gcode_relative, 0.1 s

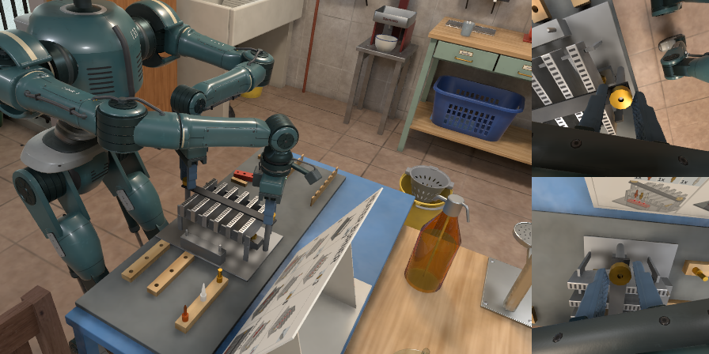R 584 -32 131, 0 0 -100, 32 -95 0, 31. L 355 -32 129, 0 0 -100, -86 51 0, 31. Base. Camera 901 -760 759, -35 75 -56, 87 48 10

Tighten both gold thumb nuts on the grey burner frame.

T1 G91 G1 X0.0 Y0.0 Z0.0 A0.0 B0.0 C0.0 S0.4
T2 G91 G1 X0.0 Y0.0 Z0.0 A0.0 B0.0 C0.0 S0.4
